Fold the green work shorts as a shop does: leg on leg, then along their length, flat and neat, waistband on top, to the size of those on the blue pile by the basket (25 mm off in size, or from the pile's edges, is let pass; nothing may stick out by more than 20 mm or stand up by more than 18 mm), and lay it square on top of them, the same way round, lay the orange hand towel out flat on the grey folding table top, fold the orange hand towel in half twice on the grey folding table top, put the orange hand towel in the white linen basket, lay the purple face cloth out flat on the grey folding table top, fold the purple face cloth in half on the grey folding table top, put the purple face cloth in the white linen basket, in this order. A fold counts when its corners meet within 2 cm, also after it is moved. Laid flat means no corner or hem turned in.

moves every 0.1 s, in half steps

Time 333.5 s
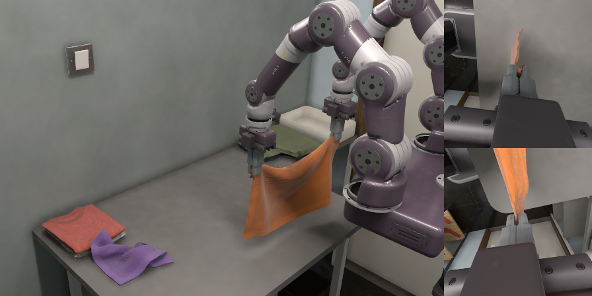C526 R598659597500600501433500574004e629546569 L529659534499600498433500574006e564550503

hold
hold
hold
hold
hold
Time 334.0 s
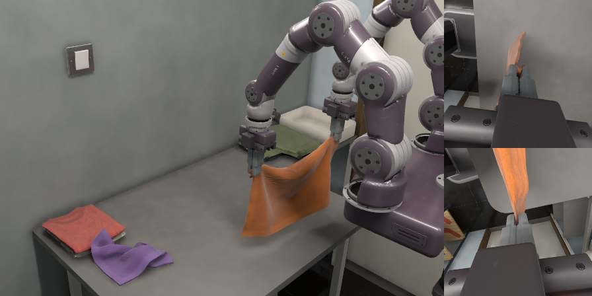C526 R598659597500600500433500574004e629546569 L529659534499600498433500574006e564550503

hold
hold
hold
hold
hold
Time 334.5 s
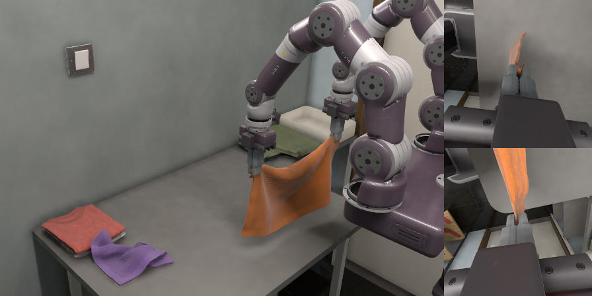C526 R598659597500600501433500574004e629546569 L529659534499600498433500574006e564550503

hold
hold
L501500498502500501490
R503498500
R504498501 L500498497
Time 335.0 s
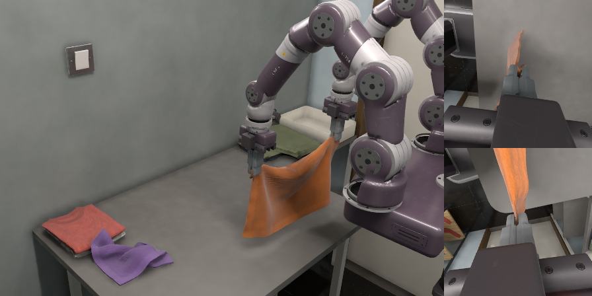C526 R598659597500600500433500574004e630546569 L529660534499600499433500574005e564550503

R506498502 L498498496
R506498502 L498498496
R506498502 L498498496
hold
R504498501 L500498497
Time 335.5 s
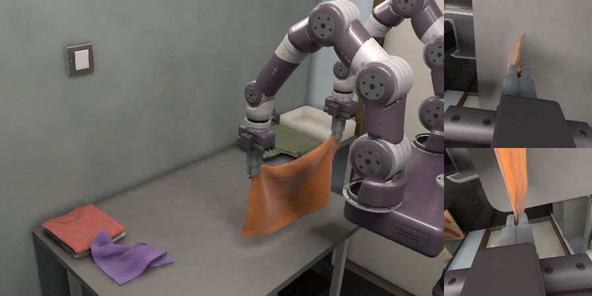C526 R599658598500600500433500574004e630546569 L528659534499600499433500574005e563550502

R504498501 L498498496
R506498502
R506498502501500498500 L500498497
R504498501 L498498496
R504498501
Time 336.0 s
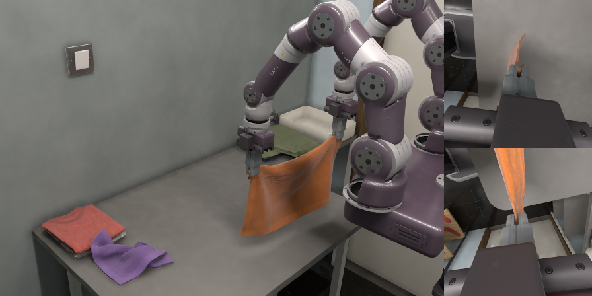C526 R600658599501600501433500575004e630545570 L527659533499600499433500574005e563550502

R504498501 L498498496
R504498501
R506498502 L498498496
hold
hold
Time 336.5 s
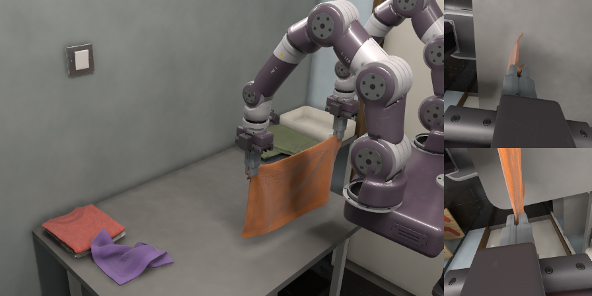C526 R601658600501600501433500574004e631545570 L527659533499600499433500574005e563550502

hold
hold
hold
hold
hold
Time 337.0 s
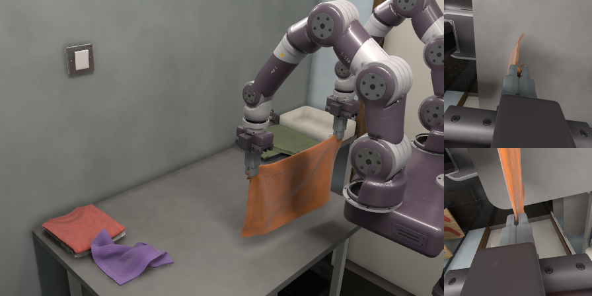C526 R601658600501600501433500574004e631545570 L527659533499600499433500574005e563550502

hold
hold
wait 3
R505506494500498500500 L505506494
R509512489 L510514488
R512520486 L513522485
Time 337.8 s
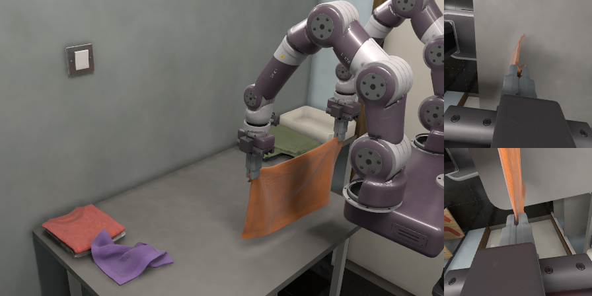C526 R602660598501600501433500574004e630546570 L528662531499600499433500574005e563551502

R512526486 L515528486
R508530491500498500500 L511532491
R503530497 L505532494
R495530506502498501500 L497530503500498500500
R487528515 L490528512
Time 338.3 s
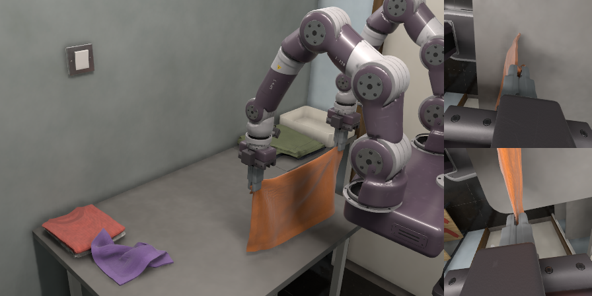C526 R602669598501600501432500574004e626550574 L529670531499600499432500574005e559554505

R482524521500498500500 L484526518500498500500
R478522526500496500500 L480522523
R476520527 L479520524
R476518527 L479518524
R476518527 L479516524
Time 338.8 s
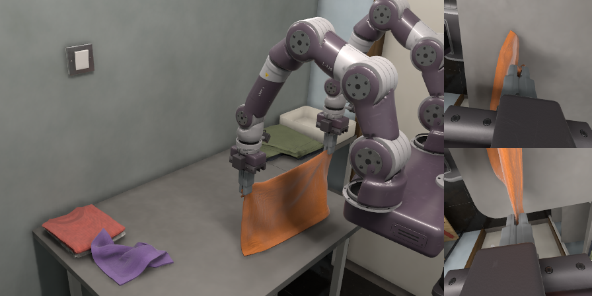C526 R596675605501600501431500573004e620556580 L523677537499600498432501573005e554561511

R476518527 L479516524502498501500
R478518526502498501500 L479518524
R479520524 L479520524
R479522524502498501500 L480524523
R479524524503498503500 L482524521503500503500
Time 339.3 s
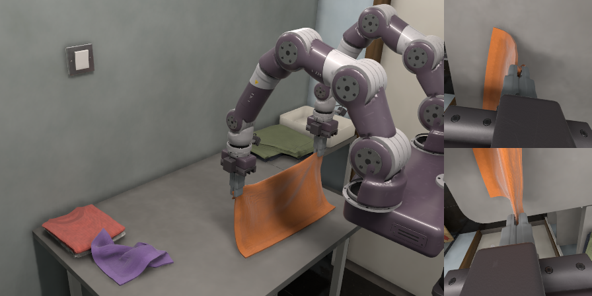C526 R589681613501600501431500572004e615563586 L517683544499600499431500573005e549568516

R480526523 L482524521
R482526521503498503500 L483526520503498503500
R482526521505498504500 L483526520503498503500
R480526523 L483526520505498504500
R482526521503500503500 L483526520
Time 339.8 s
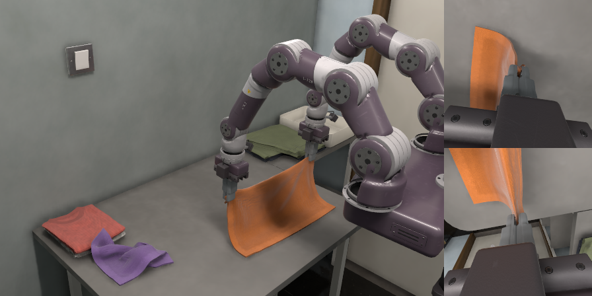C526 R584689619499600503430497572004e611571590 L512690549497600501430497572005e545575520

R482526521503498503500 L483528520503500503500
R482528521505498504500 L484528518503500503500
R482528521505498504500 L486528517505498504500
R482528521 L486526517
R480528520503498503500 L484528518503498505500
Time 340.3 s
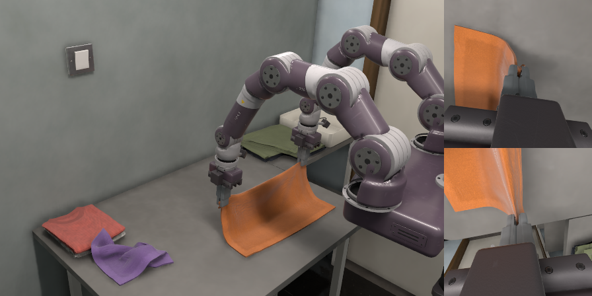C526 R578697625497600505430494571004e607580594 L508698554495600503430494571005e541584524

R482528518505498504500 L484528518
R483528520505498504500 L484528518505498504500
R482528521503498505500 L483528517
R482528521 L483528517503500503500
R483528520505498504500 L484528518505500504500
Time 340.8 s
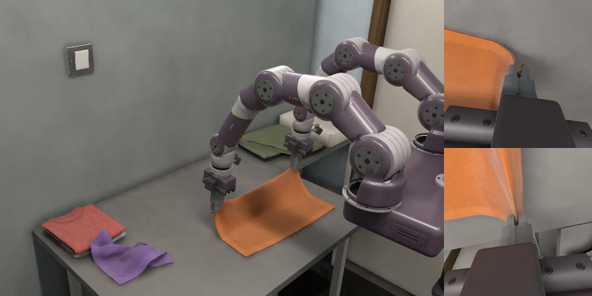C526 R573705631494600507429491570004e604589598 L503707560492600505430491571005e539593527

R483528520 L484530518505498504500
R483528520505500504500 L484530518505498504500
R483528520505500504500 L484528518
R482528521505498504500 L483526520505500504500
R482528521505498504500 L483528520505500504500
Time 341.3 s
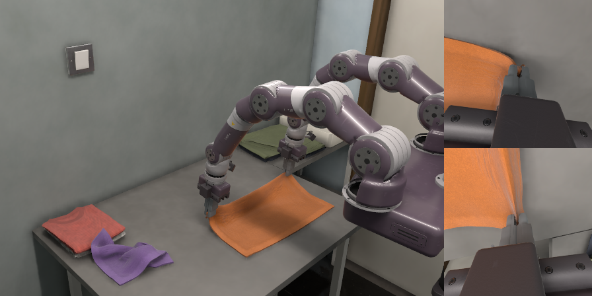C526 R568714636491599510429487569004e602599600 L498715565490599508430487570005e537603529

R482528521 L483528520505498504500
R482526521505500504500 L484526518503498505500
R482524521505498504500 L484522518
R484520518505498504500 L487520515505500504500
R488514514 L490516512
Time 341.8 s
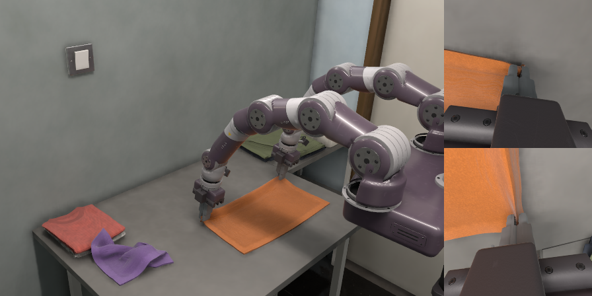C526 R563721642489599512429484568004e601610602 L494722570487599510429484569005e536614531

R492510509 L493510508503498503500
R496504505 L497504503
R500500500502500504500
hold
hold
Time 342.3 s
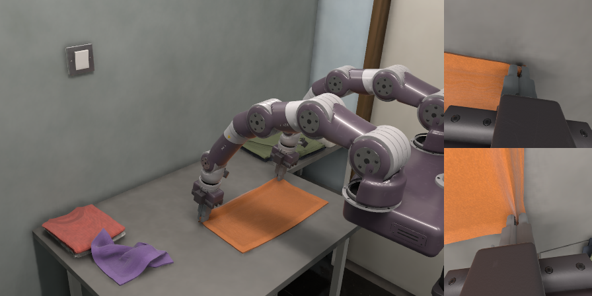C526 R562722643488598513429482568004e601612602 L493723571487599511429483568005e536616531

hold
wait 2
R500498500 L501498498502500501500
R500500500
L501500498
R501500498
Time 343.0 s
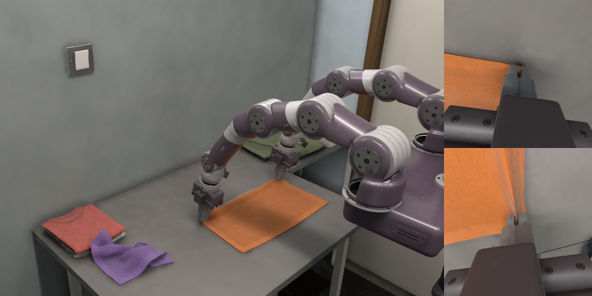C526 R562722643488598513429482568004e601613602 L493724571486598511429483568005e536616531

R501500498
R501500498
R500500500
R499500502500500500510 L499500502500500500510
R497500503500500500509 L497500503500500500508
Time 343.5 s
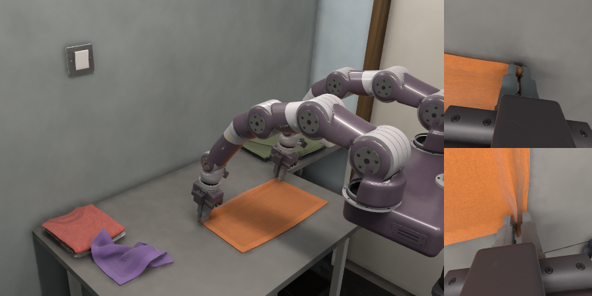C526 R562723643488598513429482568014e601614602 L492724571487599511429483568014e536617531

R496500502500500500505 L496498505500500500511
R495498503 L495496503
R495496506500500500507 L495498503502500501513
R496498505 L496498505
R496498505502500501507 L496498505500500500507
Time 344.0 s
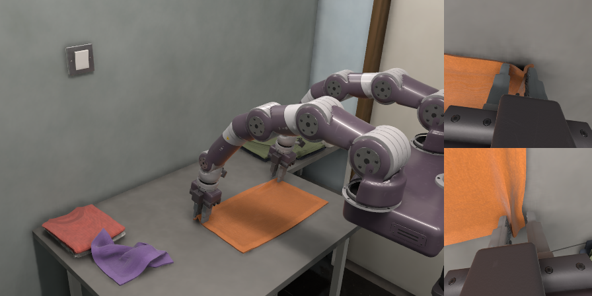C526 R560723645488598513429483568033e601616602 L491724573486598511429482568033e535619531

R495498503 L496498505
R493498505500500500506 L495498503500500500507
R495498506 L496498505
R496498505500500500507 L495496506500500500506
R496498505 L496498505
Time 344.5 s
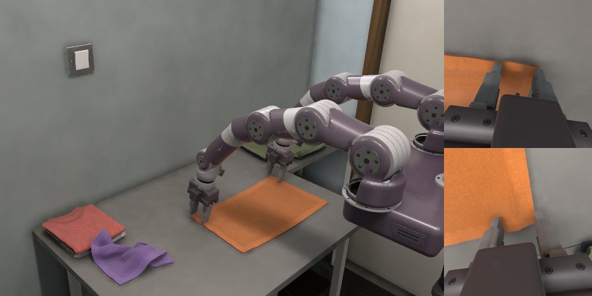C526 R558723646488598513429483568046e601618602 L489724574487599510429483569046e535621531

R496496502
R500492500 L500494500502500501500
hold
hold
hold
hold
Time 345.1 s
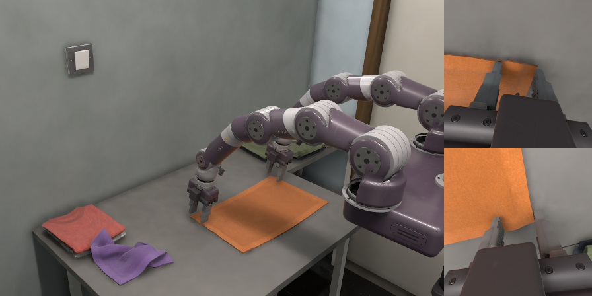C526 R558722647488598513429482568046e601618602 L489723575486598511429483568046e535622531

R501488498498500499500 L500488500500502497500
R501476498497502497500 L500476500500502494500
R500466497495502496500 L501466498498502493500
R501462496495502496500 L505462494497502495500
R510458488494502495500 L510458488495504493500
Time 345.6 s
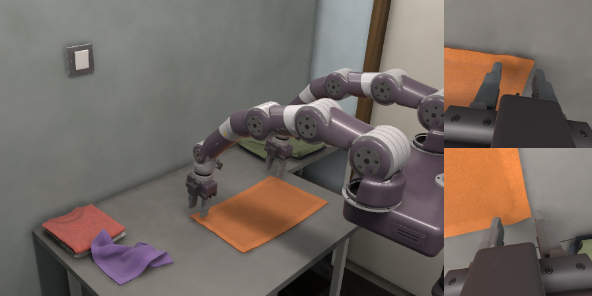C526 R558716647491599510430486570046e600614602 L489717575491599510430486570046e534617531

R521456476494502495500 L518456482494502495500
R529458467494502495500 L528460474494502495500
R532462459494502495500 L533462471494502495500
R535466456494502495500 L536466468494500495500
R535468456494500495500 L536470468494500495500
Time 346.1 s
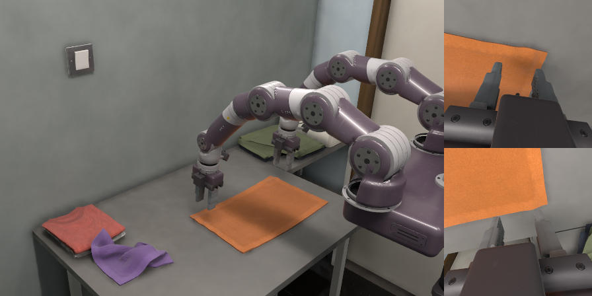C526 R565706638495600505431493572046e602599600 L496707569495600505430493572046e536603530

R535472456494500495500 L535472469494500495500
R534476458495500496500 L535476469495500496500
R531480461495500496500 L533480468495500496500
R529482464497500495500 L530482471495500496500
R522486471497500495500 L524486478
